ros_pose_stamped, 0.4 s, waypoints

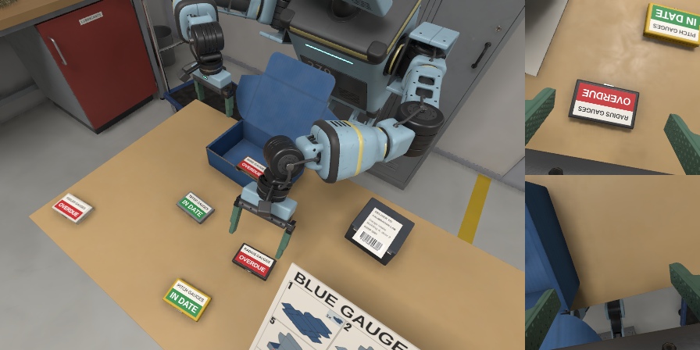R 503 -191 130, 1 -1 -100, 0 -100 1, 110. L 761 186 99, 49 8 -87, 16 -99 0, 110. Base. Camera 993 371 712, -50 -37 -79, -62 78 3
right_pose: {position: {x: 0.5030, y: -0.1906, z: 0.1296}, orientation: {x: 1.000, y: 0.000, z: 0.003, w: 0.004}}
right_gripper: {position: 0.1099}
left_pose: {position: {x: 0.7611, y: 0.1863, z: 0.0994}, orientation: {x: -0.964, y: -0.076, z: -0.254, w: 0.020}}
left_gripper: {position: 0.1100}
base: {forward: 0.0000, left: 0.0000, turn_left: 0.000}

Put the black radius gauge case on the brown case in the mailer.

right_pose: {position: {x: 0.5031, y: -0.1905, z: 0.1296}, orientation: {x: 1.000, y: 0.000, z: 0.003, w: 0.004}}
left_pose: {position: {x: 0.7726, y: 0.1924, z: 0.0191}, orientation: {x: -0.962, y: -0.073, z: -0.264, w: 0.021}}
